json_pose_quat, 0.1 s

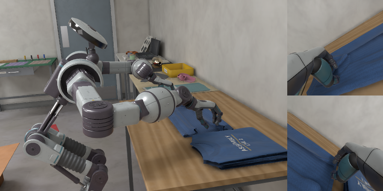R 730 -432 53, 32 3 -95, 94 9 32, 28, tips 21 34 153, 30 82 155, 6 82 154. L 639 24 61, 16 2 -99, -98 -9 -16, 28, tips 21 -33 153, 29 -82 154, 6 -82 154. Base. Camera 153 -1670 608, 18 94 -28, 98 -20 -5
{"right": {"position": [0.730, -0.432, 0.053], "rotation": [0.110, 0.662, 0.732, 0.122], "gripper": 0.028, "thumb": [0.021, 0.034, 0.153], "index": [0.030, 0.082, 0.155], "middle": [0.006, 0.082, 0.154]}, "left": {"position": [0.639, 0.024, 0.061], "rotation": [0.060, -0.736, 0.673, -0.054], "gripper": 0.028, "thumb": [0.021, -0.033, 0.153], "index": [0.029, -0.082, 0.154], "middle": [0.006, -0.082, 0.154]}, "base": [0.000, 0.000, 0.000]}

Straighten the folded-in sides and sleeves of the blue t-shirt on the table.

{"right": {"position": [0.726, -0.432, 0.059], "rotation": [0.098, 0.664, 0.733, 0.111], "index": [0.030, 0.083, 0.154], "middle": [0.006, 0.083, 0.154]}, "left": {"position": [0.635, 0.021, 0.067], "rotation": [0.049, -0.724, 0.686, -0.043], "thumb": [0.021, -0.034, 0.153]}}
